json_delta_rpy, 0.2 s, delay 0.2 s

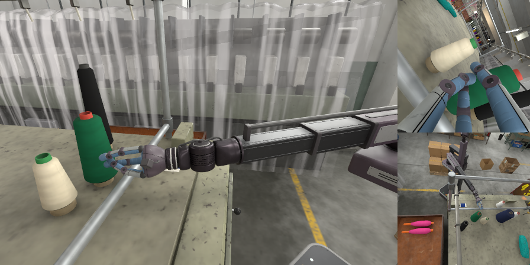R 455 1009 1349, 50 87 -4, 76 -41 51, 18, tips 0 14 141, 15 13 156, -15 8 155. Camera -40 1070 1660, 73 -52 -45, -58 -81 -1

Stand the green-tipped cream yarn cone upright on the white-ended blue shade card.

{"arm": {"grip": 0.07, "thumb": {"thumb_x": 0.0, "thumb_y": -6.5, "thumb_z": 2.5}}}
